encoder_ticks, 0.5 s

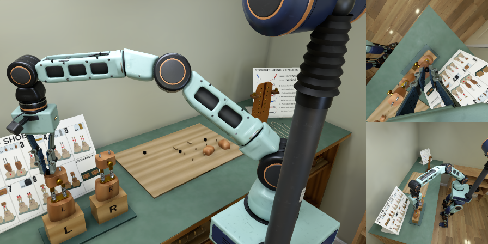R joints -32 51 34 50 -26 86 -90, 466 466 291, -1 0 -100, 54 84 0, 14. Torso joints 437. Base. Camera -309 594 811, 69 -55 -47, -61 -79 3
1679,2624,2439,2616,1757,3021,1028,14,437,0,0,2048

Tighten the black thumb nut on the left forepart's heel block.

1626,2603,2304,2617,1861,3003,1712,12,437,0,0,2048
